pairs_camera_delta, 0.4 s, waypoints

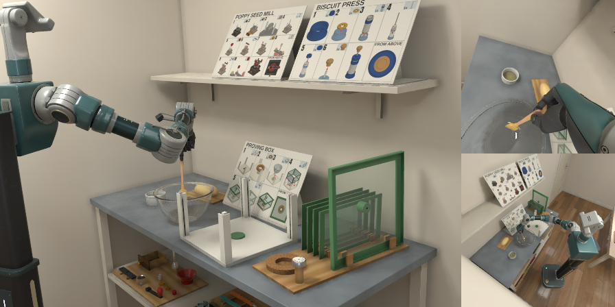R -203 16 1984, -1 99 11, -8 -11 99, 0, tips 16 38 124, 17 54 125, 7 45 63, -10 43 56, -22 41 51. Base. Camera 710, -5 -97 -23

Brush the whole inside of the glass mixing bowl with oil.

position x=+1 y=+12 z=+4 rotation rx=+0.2 ry=-0.1 rz=-0.3 grip=+1 thumb thumb_x=+2 thumb_y=+10 thumb_z=-3 index index_x=+2 index_y=-12 index_z=-4 middle middle_x=+0 middle_y=+0 middle_z=+0 ring ring_x=+0 ring_y=-1 ring_z=+0 little little_x=+1 little_y=-1 little_z=+1
